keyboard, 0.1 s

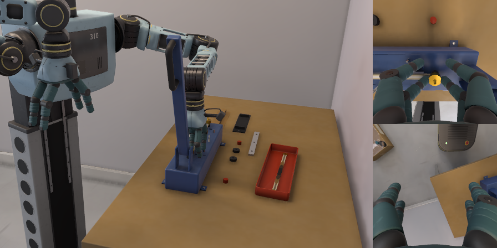R -270 336 854, 0 100 0, 57 0 82, 112, tips 19 -66 131, 19 66 131, -19 66 131, -19 -66 131. L 44 540 1106, 7 100 -2, -26 0 -96, 35, tips 19 26 131, 19 -26 131, -19 -17 132, -19 18 132. Base. Camera 640, 1 38 92, 100 -3 0

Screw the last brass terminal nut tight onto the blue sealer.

L> r1 q1 middle 0 -2 1 ring 0 2 1
